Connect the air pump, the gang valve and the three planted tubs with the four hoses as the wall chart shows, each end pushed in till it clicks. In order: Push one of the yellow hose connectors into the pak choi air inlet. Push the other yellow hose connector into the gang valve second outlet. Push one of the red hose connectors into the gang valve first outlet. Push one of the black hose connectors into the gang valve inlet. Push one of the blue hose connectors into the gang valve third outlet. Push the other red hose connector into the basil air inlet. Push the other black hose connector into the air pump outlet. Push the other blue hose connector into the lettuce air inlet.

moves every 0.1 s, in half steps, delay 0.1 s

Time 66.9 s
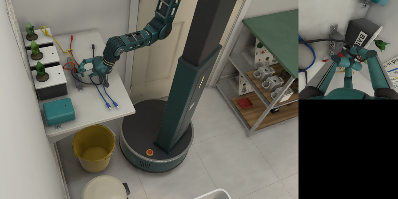C553 R448751468414551496449414501018t500527615i513507652m491505649e538712515

hold
hold
R500504500
R500510500
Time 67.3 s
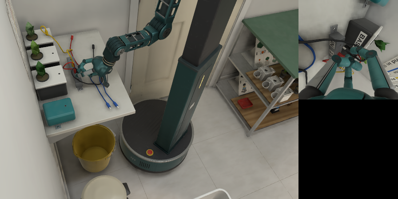C553 R448751468414551496449414501018t500527615i513507652m491505649e538712515

R498510501
R500508500
R500508500
R500510500
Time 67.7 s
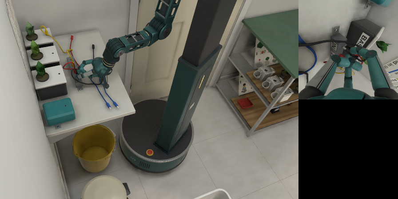C553 R448753468414551496449414501018t500527615i513507652m491505649e538712515

R501510502
R501508502
R500506500
hold
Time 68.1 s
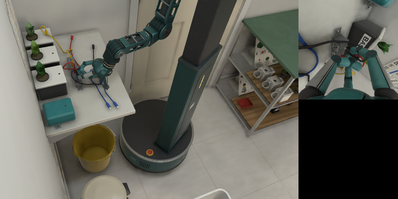C553 R448755468414551496449414501018t500527616i513507652m491505649e538712515

R498504501
hold
R500504500
hold
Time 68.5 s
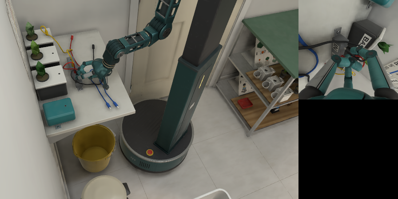C553 R448755468414551496449414501018t500527615i513507652m491505649e538712515

R500508500
R498512501
R498514501
R501514502
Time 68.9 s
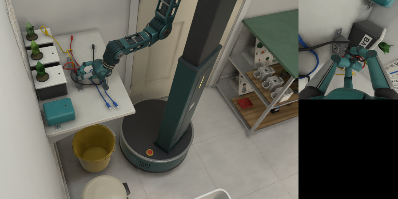C553 R448756468414550496450414501018t500527615i513507652m491505649e538712515

R501516502
R500520500
R498520501
R498516501
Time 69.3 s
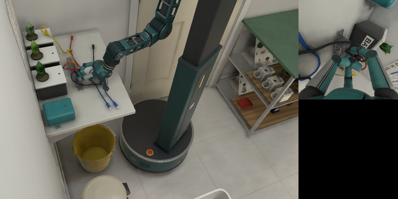C553 R448757468413550496450413501018t500527615i513507652m491505649e538712515

hold
hold
hold
R498504501
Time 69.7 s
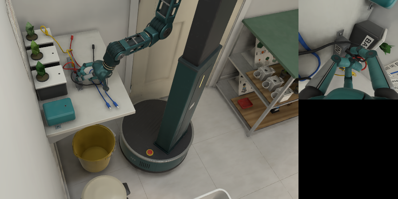C553 R448757468413549496450413501019t500527615i513507652m491505649e538712515

R499494503
R498494501
R498494501
hold
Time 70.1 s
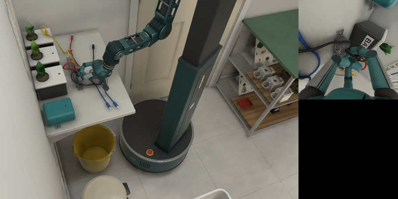C553 R448757468414551496449414501018t500527616i513507652m491505649e538712515

hold
Rt500500498i508505500m491505499
Ri509505499
Rt500500499i509505498m491505498
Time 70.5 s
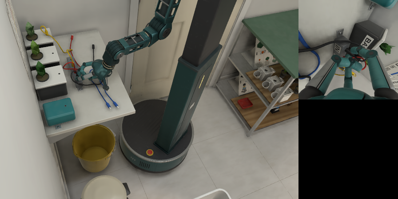C553 R448756468414551496449414501021t500527614i515509651m489506647e538712515

Rt500500501i507504500m491505499
Rt500500502i500500502m494503503
Ri498499502m498501504
Ri496498502m503499504
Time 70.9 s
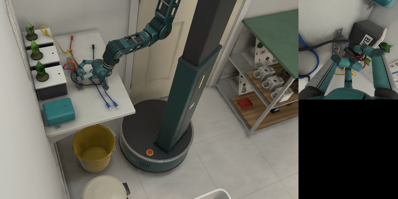C553 R448756468414551496449414501035t500527615i522513652m479512648e538712515

Ri497499500m503498503
hold
hold
R508498499500498500500
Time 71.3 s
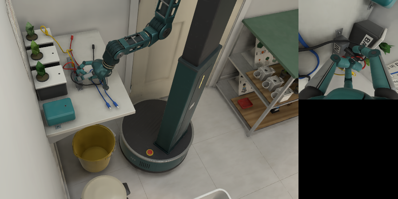C553 R448756468414551496449414501031t500527616i519511652m481511652e538712515

R517496500
R532488501
R543480501
R547470502
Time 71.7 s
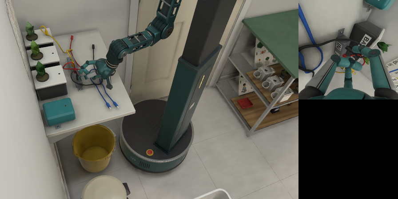C553 R453754468414551495449414500030t500527616i519511652m481511652e540712517

R547464502496502499500
R540460500486506497500
R533456497476512492500
R526456489465514485500
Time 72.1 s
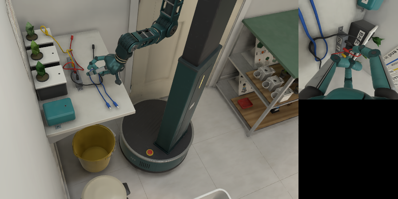C553 R463746468415552494447415508030t500527616i519511652m481511652e545713521

R523460481455516482500
R527466475453516477500
R534474471453514470500
R538484465457512464500
